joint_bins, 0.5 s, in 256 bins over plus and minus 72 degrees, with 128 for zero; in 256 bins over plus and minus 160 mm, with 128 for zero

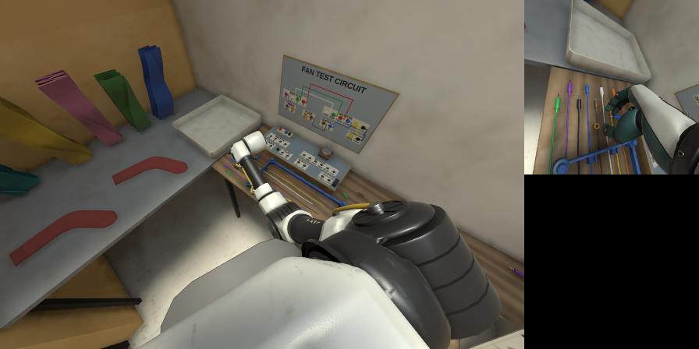R joints 24 0 75 -8 -63 13, 581 -248 893, -1 1 -100, 98 -20 -1, 24, tips 15 27 124, 24 66 125, 6 66 125, -10 40 66, -22 39 59. Torso joints 459. Base. Head -29 55. Camera 54 -37 1553, 50 -28 -82, -49 -87 0

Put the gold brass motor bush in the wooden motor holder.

127 128 116 127 141 130 63 128 128 128 128 128 128 128 128 128 128 128 128 128 128 128 128 128 128 128 128 128
